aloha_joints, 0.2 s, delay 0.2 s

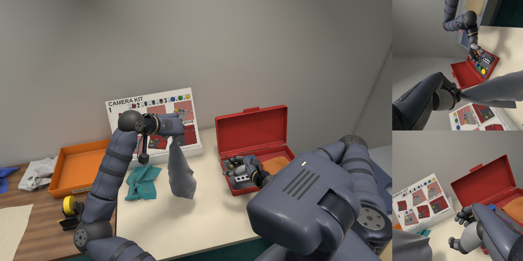R joints 87 48 -103 138 8 -80 168, 516 -83 202, 58 67 -47, 75 -66 0, 40, tips 15 20 124, 21 74 125, 4 75 125, -13 75 122, -28 76 110. L joints 90 36 -51 89 100 -78 -64, 587 94 398, 62 -18 -76, 28 96 0, 0, tips 13 -51 122, 23 -53 127, 2 -49 126, -13 -47 122, -28 -49 109. Torso joints 648. Base. Camera -77 249 977, 72 -26 -64, -39 -92 -7
[1.570, 0.629, -0.887, 1.560, 1.738, -1.354, -1.124, 0.00, 0.013, -0.051, 0.122, 0.023, -0.053, 0.127, 0.002, -0.049, 0.126, -0.013, -0.047, 0.122, -0.028, -0.049, 0.109, 1.511, 0.831, -1.791, 2.400, 0.143, -1.400, 2.926, 0.42, 0.015, 0.020, 0.124, 0.021, 0.074, 0.125, 0.004, 0.075, 0.125, -0.013, 0.075, 0.122, -0.028, 0.076, 0.110, 0.648, 0.000, 0.000, 0.000]

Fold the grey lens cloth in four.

[1.570, 0.629, -0.887, 1.560, 1.738, -1.355, -1.125, 0.00, 0.019, -0.077, 0.106, 0.018, -0.030, 0.115, 0.005, -0.040, 0.120, -0.013, -0.048, 0.122, -0.028, -0.049, 0.109, 1.511, 0.831, -1.791, 2.400, 0.143, -1.400, 2.926, 0.42, 0.015, 0.020, 0.124, 0.021, 0.074, 0.125, 0.004, 0.074, 0.125, -0.013, 0.074, 0.122, -0.028, 0.077, 0.110, 0.648, 0.000, 0.000, 0.000]
